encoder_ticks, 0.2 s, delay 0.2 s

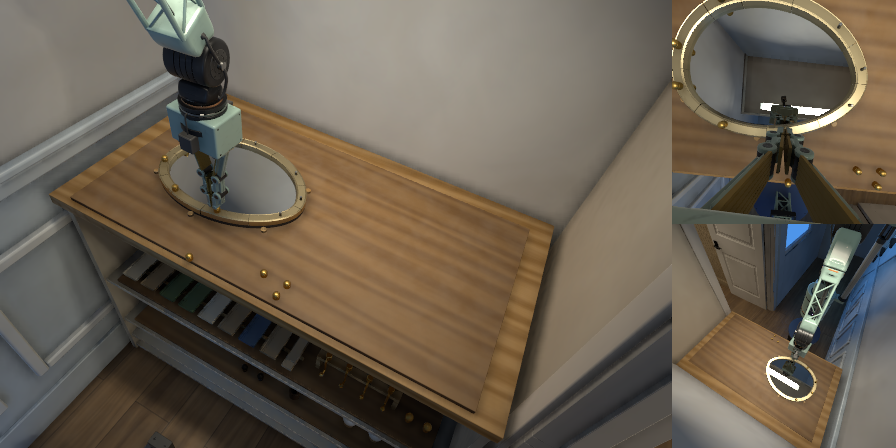R joints -6 40 114 0 26 7, 723 71 83, 0 0 -100, -2 -100 0, 1. Torso joints 142. Base. Camera 168 -455 817, 63 25 -73, 47 -88 10
1981,2498,3348,2047,2346,2132,1,142,0,0,2048

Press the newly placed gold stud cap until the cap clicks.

1981,2500,3348,2047,2343,2132,0,142,0,0,2048
